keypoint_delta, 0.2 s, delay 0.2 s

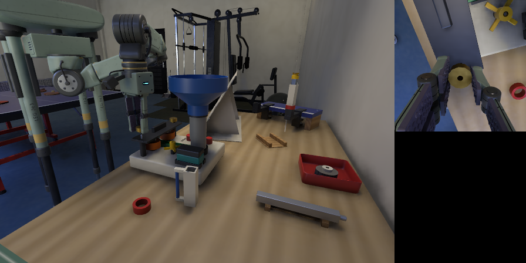R -162 172 536, 0 100 0, 76 0 -65, 25. Base. Camera 313, 0 34 94, 100 0 0

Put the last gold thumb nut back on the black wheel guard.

R500506500507501494493501506
